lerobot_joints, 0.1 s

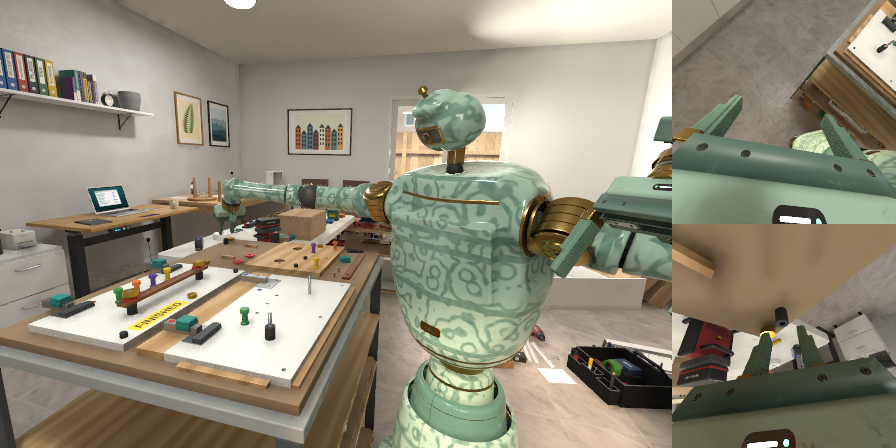R joints 74 83 -52 48 83 -92 -97, 382 -847 80, 0 -51 -86, 100 1 0, 36. L joints 149 100 -88 134 146 -115 55, 369 371 254, 54 -22 -81, -38 -92 -1, 110. Torso joints 226. Base. Camera 798 458 376, -58 -79 -20, -81 59 2
{"right_j1.pos": 74.4, "right_j2.pos": 82.6, "right_j3.pos": -51.8, "right_j4.pos": 48.3, "right_j5.pos": 82.7, "right_j6.pos": -91.5, "right_j7.pos": -97.1, "right_grip.pos": 32, "left_j1.pos": 149.1, "left_j2.pos": 100.1, "left_j3.pos": -88.5, "left_j4.pos": 134.1, "left_j5.pos": 146.3, "left_j6.pos": -114.9, "left_j7.pos": 55.4, "left_grip.pos": 100, "t1.pos": 226.1, "forward.pos": 0.0, "left.pos": 0.0, "turn_left.pos": 0.0}

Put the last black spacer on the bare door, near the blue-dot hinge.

{"right_j1.pos": 75.9, "right_j2.pos": 80.3, "right_j3.pos": -51.0, "right_j4.pos": 43.7, "right_j5.pos": 79.2, "right_j6.pos": -89.9, "right_j7.pos": -99.3, "right_grip.pos": 32, "left_j1.pos": 149.0, "left_j2.pos": 100.1, "left_j3.pos": -88.5, "left_j4.pos": 134.1, "left_j5.pos": 146.3, "left_j6.pos": -114.9, "left_j7.pos": 55.4, "left_grip.pos": 100, "t1.pos": 226.1, "forward.pos": 0.0, "left.pos": 0.1, "turn_left.pos": 0.0}
